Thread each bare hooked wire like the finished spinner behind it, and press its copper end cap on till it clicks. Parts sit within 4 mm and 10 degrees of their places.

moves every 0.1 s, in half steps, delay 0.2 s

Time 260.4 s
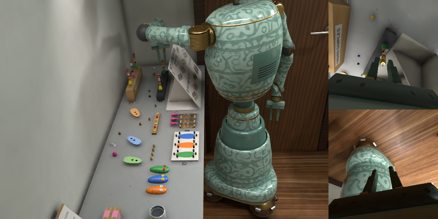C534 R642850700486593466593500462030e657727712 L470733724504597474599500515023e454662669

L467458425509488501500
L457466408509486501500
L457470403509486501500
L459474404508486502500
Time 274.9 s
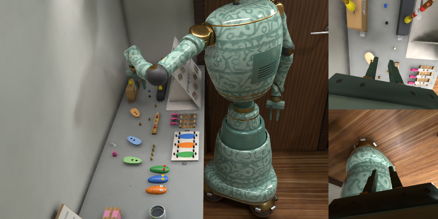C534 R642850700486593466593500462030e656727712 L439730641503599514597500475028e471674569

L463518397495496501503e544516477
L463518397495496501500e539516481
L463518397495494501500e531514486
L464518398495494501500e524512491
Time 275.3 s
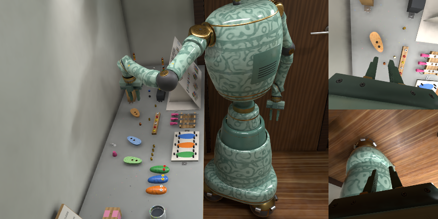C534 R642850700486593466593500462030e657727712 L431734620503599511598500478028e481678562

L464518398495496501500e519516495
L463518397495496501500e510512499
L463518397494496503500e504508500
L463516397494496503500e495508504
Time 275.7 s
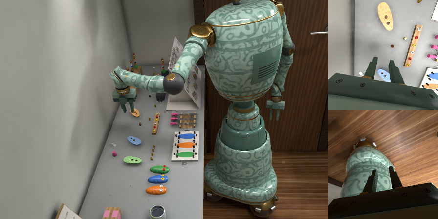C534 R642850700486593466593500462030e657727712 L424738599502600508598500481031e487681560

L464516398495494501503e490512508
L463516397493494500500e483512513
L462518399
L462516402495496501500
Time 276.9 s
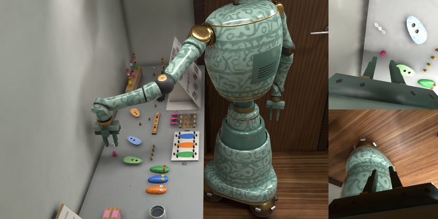C534 R642850700486593466593500462030e657727712 L406748551500600501599500489034e476684568

hold
L499518502
L499540502
L499550502
L499550502
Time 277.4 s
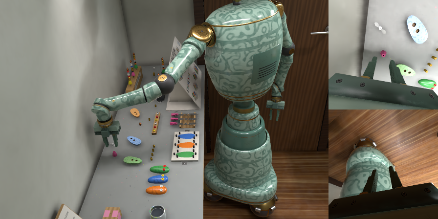C534 R642850700486593466593500462030e657727712 L406749551500600500599500489034e475684568

L500540500
L500528500
L500516500
L500508500
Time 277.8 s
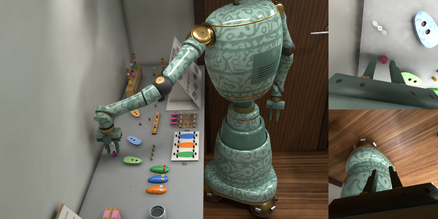C534 R642850700486593466593500462030e657727712 L406760551500600500599500489034e473688572

hold
hold
hold
L500500500500500500466
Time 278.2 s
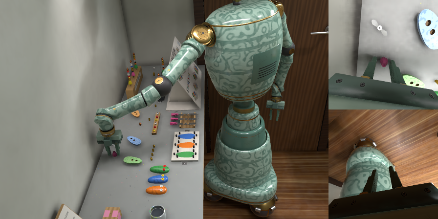C534 R642850700486593466593500462030e657727712 L406762551500600500599500489034e472689573

hold
hold
hold
hold
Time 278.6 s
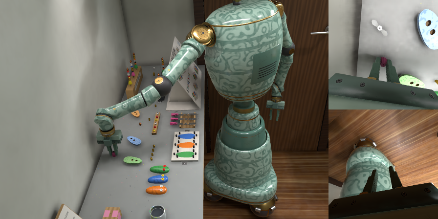C534 R642850700486593466593500462030e657727712 L406762551500600500599500489016e472689573

hold
L501470498
L502442504
L511426525e536480463
L521428552e546486462
L530442575
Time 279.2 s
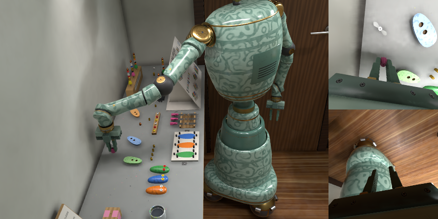C534 R642850700486593466593500462030e657727712 L406757551500600500599500489016e474687570

L538464594
L542476603501500498500
L542476606e523490484
L542476603e511488490
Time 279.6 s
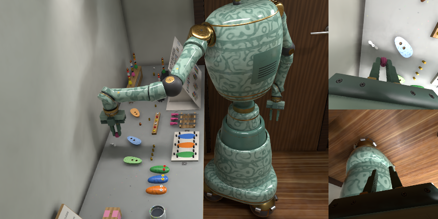C534 R642850700486593466593500462030e657727712 L411745566499600499599501489016e484684563

L539476604e501484494
L541476605e493476496
L541476605e486478501
L541476605e478480506
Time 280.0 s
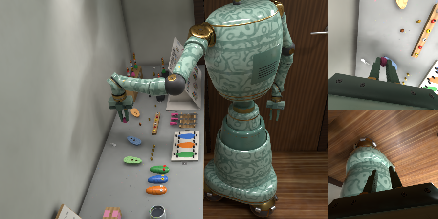C534 R642850700486593466593500462030e657727712 L421739590499600499599501489016e487681560

L541476605e468478511
L541476605e460474516
L541476605e452472523
L539474604e449476528
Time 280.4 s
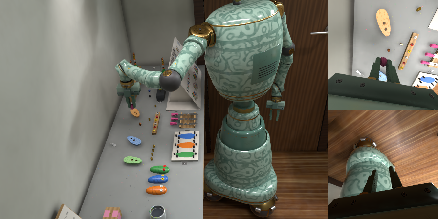C534 R642850700486593466593500462030e657727712 L430734611500600500599500489016e483676561

L541474605e441476537
L539476604e436474546
L541478605500500500500e432474557
L539478604
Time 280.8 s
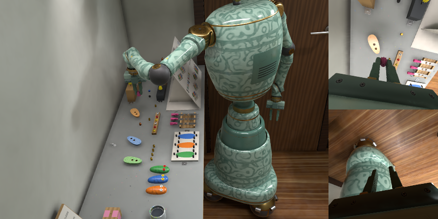C534 R642850700486593466593500462030e657727712 L438729633500600500599500489016e472671567

L539478604
L541480605
L541482605
L541484605
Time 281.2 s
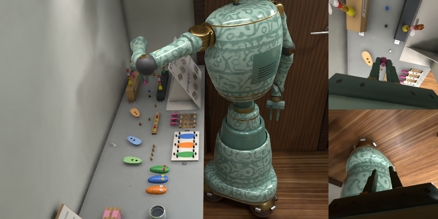C534 R642850700486593466593500462030e657727712 L447725654500600499599500489016e458665581

L541486605
L539488604e462464612
L539488604
L537488603
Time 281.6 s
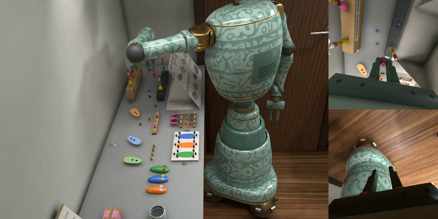C534 R642850700486593466593500462030e657727712 L456722676500600499599500488016e446659602

L538494598
L528502574502500501500
L517512547
L506512522
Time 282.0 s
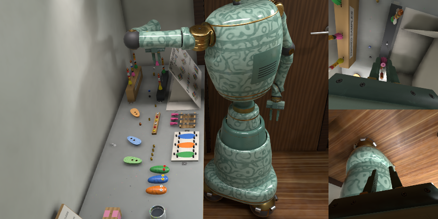C534 R642850700486593465593500462030e657727712 L464721697500600499599500488016e443652627

L501506510
L501500503
hold
hold
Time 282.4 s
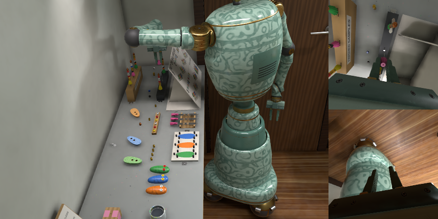C534 R642850700486593466593500462030e657727712 L466723702500600500599500488016e443652635

L506502490
L510504483
L508506486
L503508495
L500510500
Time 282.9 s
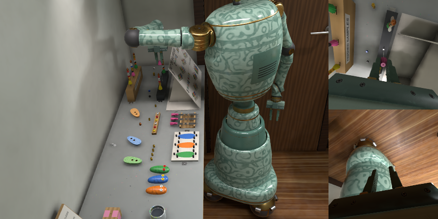C534 R642850700486593466593500462030e657727712 L467723700500600500599500488016e443653633

L500510500
L500510500
L500512500
hold
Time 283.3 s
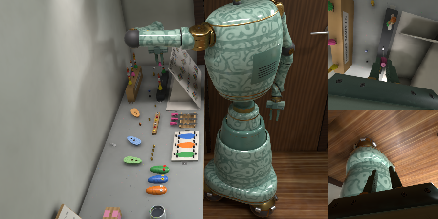C534 R642850700486593466593500462030e657727712 L467725699500600500599500488016e443654633

hold
hold
L501518498
L501540498
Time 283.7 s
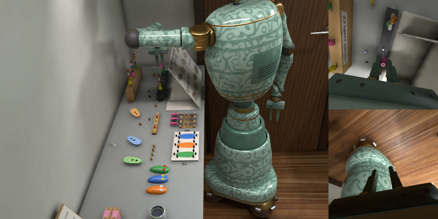C534 R642850700486593466593500462030e657727712 L467727699500600500599500488016e443654634

L501554498
L498558499
L498560499
L500558500
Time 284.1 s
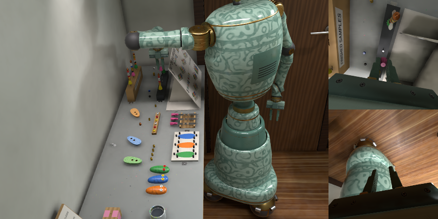C534 R642850700486593466593500462030e657727712 L467734699500600499599500488016e443658635

L500548500
L501536498502500501512
L501520498
hold
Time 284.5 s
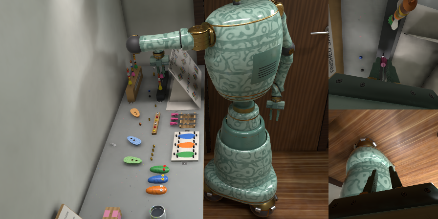C534 R642850700486593466593500462030e657727712 L467746699500600500599500488016e443663637

hold
hold
hold
L500474500
